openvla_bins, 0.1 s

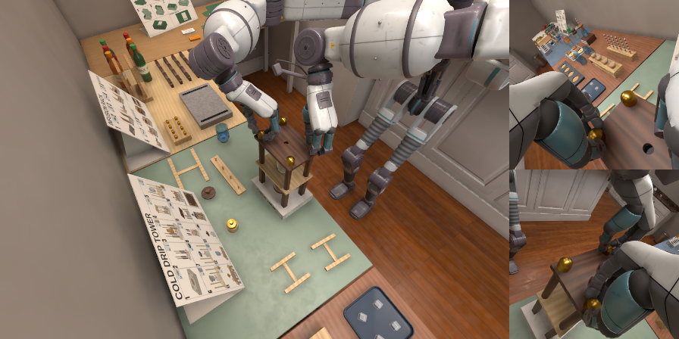R 19 -118 734, 3 57 82, 91 32 -26, 15, tips 21 41 153, 34 76 154, 9 77 154. L 168 -73 695, 4 57 82, -26 -78 56, 16, tips 22 -40 152, 33 -77 154, 9 -76 154. Base. Camera 861, -4 -58 -82

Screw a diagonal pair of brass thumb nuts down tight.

128 128 128 130 149 160 1 128 129 127 128 126 127 128 127 127 128 128 128 130 150 160 2 129 126 127 127 130 127 128 128 128 128 128 128
